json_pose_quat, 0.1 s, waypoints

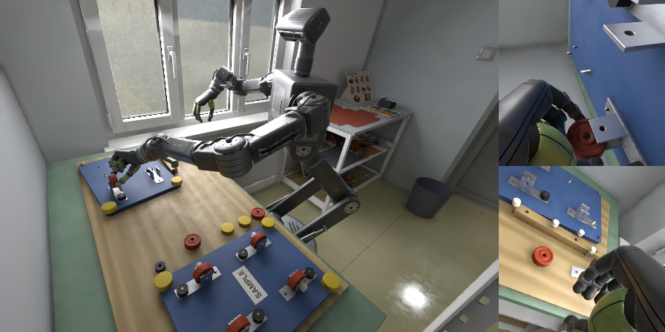R 398 -180 174, -1 1 -100, 94 34 0, 27, tips 15 26 125, 21 67 125, 4 68 125, -12 68 122, -28 70 109. L 700 182 78, 62 46 -63, -59 81 0, 27, tips 16 -18 124, 16 -74 125, 6 -45 63, -10 -43 56, -22 -42 51. Base. Camera 364 882 565, -16 -84 -52, -99 14 8
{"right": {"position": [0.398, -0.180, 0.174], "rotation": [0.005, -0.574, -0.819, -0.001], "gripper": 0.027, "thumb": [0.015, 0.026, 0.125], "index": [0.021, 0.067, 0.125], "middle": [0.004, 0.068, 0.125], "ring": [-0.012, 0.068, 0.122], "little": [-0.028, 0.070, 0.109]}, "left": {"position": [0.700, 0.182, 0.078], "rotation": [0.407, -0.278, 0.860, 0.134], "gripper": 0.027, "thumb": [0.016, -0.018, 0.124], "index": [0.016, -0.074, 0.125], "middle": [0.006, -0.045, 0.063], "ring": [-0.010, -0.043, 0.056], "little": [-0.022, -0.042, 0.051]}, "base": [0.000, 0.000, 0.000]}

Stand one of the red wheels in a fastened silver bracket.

{"right": {"rotation": [0.005, -0.576, -0.818, -0.004], "gripper": 0.026, "middle": [0.004, 0.067, 0.125], "ring": [-0.013, 0.069, 0.122]}, "left": {"position": [0.700, 0.182, 0.065], "rotation": [0.402, -0.280, 0.862, 0.129], "gripper": 0.012, "thumb": [0.016, -0.035, 0.121], "index": [0.017, -0.057, 0.121], "little": [-0.022, -0.041, 0.051]}, "base": [-0.001, 0.001, 0.000]}
